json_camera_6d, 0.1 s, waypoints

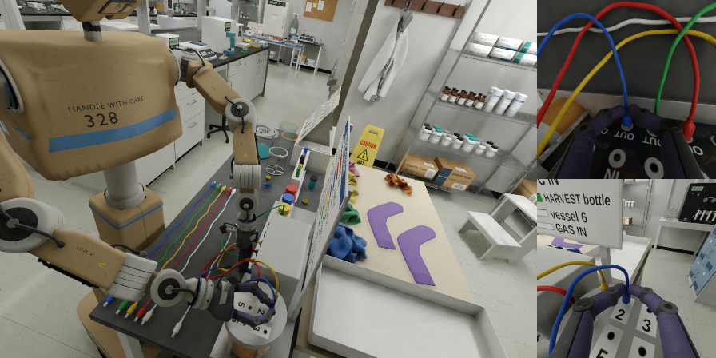R 1 301 591, 88 35 33, 7 58 -81, 1, tips 0 -8 146, 0 10 147. L -76 284 810, -6 95 31, 23 -29 93, 2, tips 0 10 146, 0 -9 146. Base. Camera 752, 16 -81 -57
{"right": {"position": [0.001, 0.301, 0.591], "rotation": [0.471, -0.735, -0.487, 0.074, 0.583, -0.809], "gripper": 0.001, "thumb": [0.000, -0.008, 0.146], "index": [0.000, 0.010, 0.147]}, "left": {"position": [-0.076, 0.284, 0.810], "rotation": [-0.972, -0.128, 0.195, 0.225, -0.290, 0.930], "gripper": 0.002, "thumb": [0.000, 0.010, 0.146], "index": [0.000, -0.009, 0.146]}, "base": [0.000, 0.000, 0.000]}

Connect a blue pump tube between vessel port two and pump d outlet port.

{"right": {"position": [-0.006, 0.319, 0.603], "rotation": [0.484, -0.729, -0.485, 0.072, 0.585, -0.808], "gripper": 0.000, "thumb": [0.000, -0.002, 0.144], "index": [0.000, 0.000, 0.144]}, "left": {"position": [-0.058, 0.286, 0.808], "rotation": [-0.975, -0.114, 0.190, 0.215, -0.293, 0.932], "gripper": 0.000, "thumb": [0.000, 0.005, 0.144], "index": [0.000, -0.003, 0.144]}, "base": [0.000, 0.000, 0.000]}
